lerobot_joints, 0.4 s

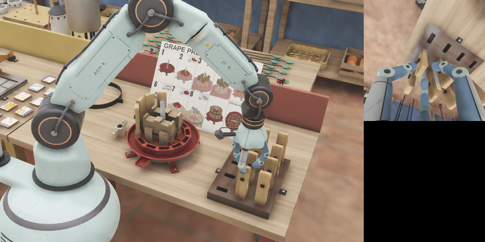R joints 60 31 101 9 45 -67, 242 -437 153, 0 1 -100, 100 0 0, 37, tips 0 -27 146, 23 13 147, -23 13 146. Torso joints 291. Base. Camera -660 -647 946, 74 35 -58, 44 -90 2
{"j1.pos": 60.1, "j2.pos": 30.9, "j3.pos": 101.4, "j4.pos": 8.9, "j5.pos": 44.8, "j6.pos": -66.6, "grip.pos": 26, "thumb_x.pos": 0.0, "thumb_y.pos": -27.0, "thumb_z.pos": 146.3, "index_x.pos": 23.2, "index_y.pos": 13.3, "index_z.pos": 146.7, "middle_x.pos": -22.6, "middle_y.pos": 13.4, "middle_z.pos": 146.2, "t1.pos": 291.2, "forward.pos": 0.0, "left.pos": 0.0, "turn_left.pos": 0.0}

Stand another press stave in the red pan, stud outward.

{"j1.pos": 59.9, "j2.pos": 31.5, "j3.pos": 102.0, "j4.pos": 8.9, "j5.pos": 43.5, "j6.pos": -66.5, "grip.pos": 26, "thumb_x.pos": 0.0, "thumb_y.pos": -27.3, "thumb_z.pos": 146.5, "index_x.pos": 23.1, "index_y.pos": 13.2, "index_z.pos": 146.4, "middle_x.pos": -23.0, "middle_y.pos": 13.5, "middle_z.pos": 146.3, "t1.pos": 291.2, "forward.pos": -0.1, "left.pos": 0.0, "turn_left.pos": 0.0}
